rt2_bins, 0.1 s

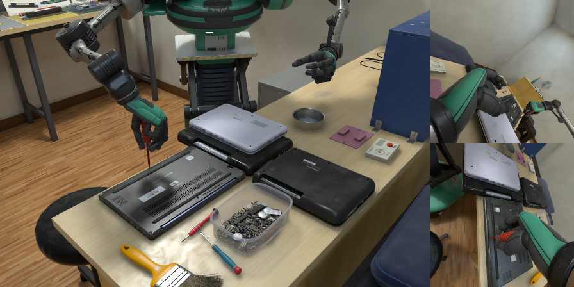R 530 -227 88, 8 -18 -98, -7 98 -18, 9, tips 15 33 124, 24 58 125, 6 56 125, -10 43 56, -22 42 51. L 362 212 207, 37 -93 -2, -93 -36 -3, 42, tips 15 -18 124, 23 -75 126, 6 -75 125, -10 -40 66, -21 -39 60. Base. Camera 1373 -137 584, -85 8 -51, 11 99 -2

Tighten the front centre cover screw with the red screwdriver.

0 128 128 128 128 127 126 253 128 128 128 128 128 128 128 128 128 128 128 128 128 128 128 128 128 128 128 128 128 143 128 128 128 128 128 128 128 128 128 128 128 128 128 128 128 128 128 128
